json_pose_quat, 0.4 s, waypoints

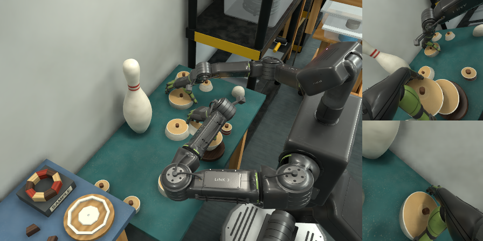R 632 -240 22, 0 0 -100, 100 0 0, 96, tips 15 -31 111, 21 124 112, 4 125 113, -13 126 109, -29 121 88. L 411 -19 146, 1 1 -100, -90 43 0, 96, tips 14 15 121, 21 -95 127, 4 -109 125, -13 -104 122, -28 -98 106. Base. Camera 78 777 1128, 32 -59 -74, -88 -47 -1
{"right": {"position": [0.632, -0.240, 0.022], "rotation": [0.001, -0.708, -0.706, 0.002], "gripper": 0.096, "thumb": [0.015, -0.031, 0.111], "index": [0.021, 0.124, 0.112], "middle": [0.004, 0.125, 0.113], "ring": [-0.013, 0.126, 0.109], "little": [-0.029, 0.121, 0.088]}, "left": {"position": [0.411, -0.019, 0.146], "rotation": [0.006, -0.534, 0.845, 0.001], "gripper": 0.096, "thumb": [0.014, 0.015, 0.121], "index": [0.021, -0.095, 0.127], "middle": [0.004, -0.109, 0.125], "ring": [-0.013, -0.104, 0.122], "little": [-0.028, -0.098, 0.106]}, "base": [0.000, 0.000, 0.000]}

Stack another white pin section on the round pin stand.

{"right": {"index": [0.021, 0.125, 0.112], "little": [-0.030, 0.121, 0.088]}, "left": {"position": [0.392, -0.042, 0.132], "rotation": [0.004, -0.531, 0.848, 0.002], "gripper": 0.084, "thumb": [0.011, 0.002, 0.123], "index": [0.020, -0.098, 0.126], "middle": [0.005, -0.090, 0.126], "ring": [-0.011, -0.094, 0.124], "little": [-0.028, -0.101, 0.104]}}
